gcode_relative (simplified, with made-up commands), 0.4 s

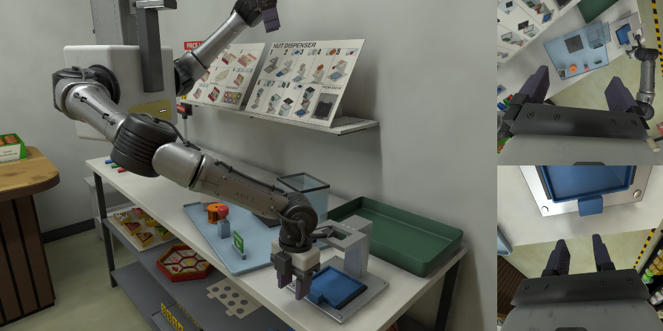R 648 -280 63, 0 1 -100, 90 -43 0, 40. L 462 90 618, 24 9 -97, 34 -94 0, 94. Base. Camera 799 -892 545, -37 88 -31, 92 38 -1

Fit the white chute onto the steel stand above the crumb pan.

T1 G91 G1 X-71.7 Y41.0 Z31.1 A0.0 B0.1 C7.7 S82.3
